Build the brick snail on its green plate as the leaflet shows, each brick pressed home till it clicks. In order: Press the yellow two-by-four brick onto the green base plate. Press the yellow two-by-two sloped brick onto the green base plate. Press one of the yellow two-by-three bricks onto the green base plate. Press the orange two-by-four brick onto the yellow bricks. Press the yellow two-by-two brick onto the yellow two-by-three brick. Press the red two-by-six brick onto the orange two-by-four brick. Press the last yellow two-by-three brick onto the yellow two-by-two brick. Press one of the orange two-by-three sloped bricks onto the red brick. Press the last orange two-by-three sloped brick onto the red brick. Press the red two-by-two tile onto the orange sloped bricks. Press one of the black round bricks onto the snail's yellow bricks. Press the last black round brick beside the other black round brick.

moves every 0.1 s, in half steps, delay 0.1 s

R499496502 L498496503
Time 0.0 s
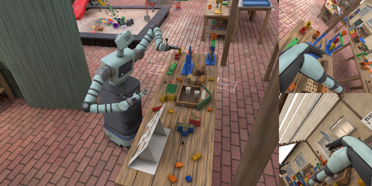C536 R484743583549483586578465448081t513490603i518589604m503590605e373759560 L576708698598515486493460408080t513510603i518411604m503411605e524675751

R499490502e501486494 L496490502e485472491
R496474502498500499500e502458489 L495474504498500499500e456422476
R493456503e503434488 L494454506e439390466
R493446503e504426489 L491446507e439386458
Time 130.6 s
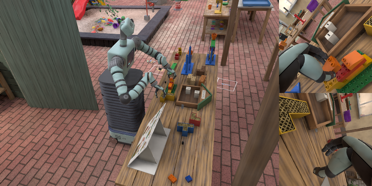C536 R524770594494591459599500486042t513512604i520567605m505567605e452745563 L557774668501600499406501535026t512480604i520442605m505441605e529749749

hold
hold
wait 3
R501496503
hold
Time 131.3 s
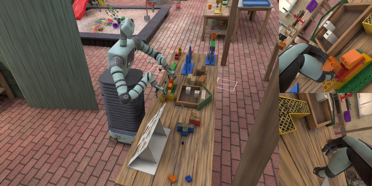C536 R524770594494591459599500486042t513512604i520567605m505567605e452745563 L557774668501600499406501535026t512480604i520442605m505441605e529749749

hold
hold
L497502501502498501500t503478494m500510497
L498508499503496502500
R497498501 L498518499
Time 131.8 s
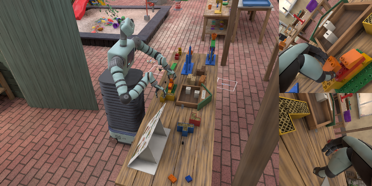C536 R524770594494591459599500486042t513512604i520567605m505567605e452745563 L557775668500600500406500534026t512480604i520441605m505441605e529750748

L497526501
L496522500t502480494
L497512498
L498508499
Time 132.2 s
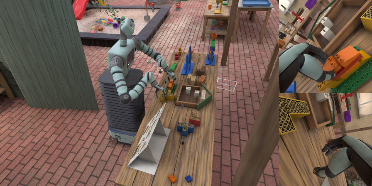C536 R524770594494591459599500486042t513512604i520567605m505567605e452745563 L557780668500600500406499534026t513480604i520441605m506441605e527752748

L498506499
L499502502
Lt502481495i499510498m499509497
hold
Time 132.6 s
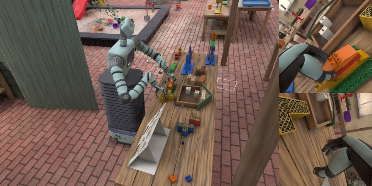C536 R524770594494591459599500486042t513512604i520567605m505567605e452745563 L557781667500600500406500534026t513480604i520441605m505441605e527752748

hold
L497506501
L497512501t502482495i499509497
L499518502t502483495m500508497
L499522502
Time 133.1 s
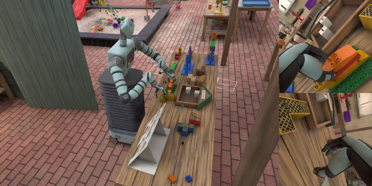C536 R524770594494591459599500486042t513512604i520567605m505567605e452745563 L557782667500600500406500534026t513480604i520442605m505442604e527752748

L499520502t502479494i499511497m500509497
Lt503471490i499512497m499512496
Lt504468487i498514496m499514495
Lt504467487
Lt503475492i499511498m500511497
L499504502t501492498i500504499m500504499
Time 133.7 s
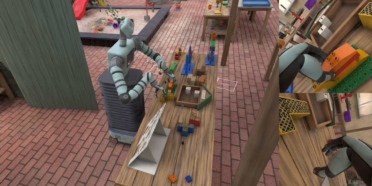C536 R524770594494591459599500486042t513512604i520567605m505567605e452745563 L557783667500600500406500534025t512480604i520442604m505442604e526752748

L499500502t500501500i501500500m500499500
L499500502t500502500i500499500
L497494501t500499500i500501500m500501500
L496470502t500499500i500501500m500501500
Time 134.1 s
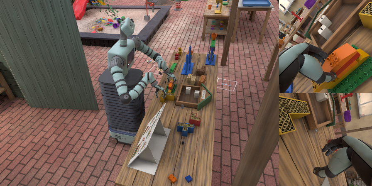C536 R524770594494591459599500486042t513512604i520567605m505567605e452745563 L557783667499600500406499534030t512483604i520441605m505441604e526753748

L496446502t500502500i500497500m500497500e516482493
L497438501t500506500i500492500m500493500
L500444500t500506500m500492501
L499466502
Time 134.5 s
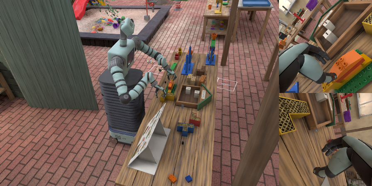C536 R524770594494591459599500486042t513512604i520567605m505567605e452745563 L557772667500600500406500534039t512487604i520435605m505436604e530749747

L499486502
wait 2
Li500500501
Lt500502501i499496502m500503499
Lt500509501i497489501m499517490
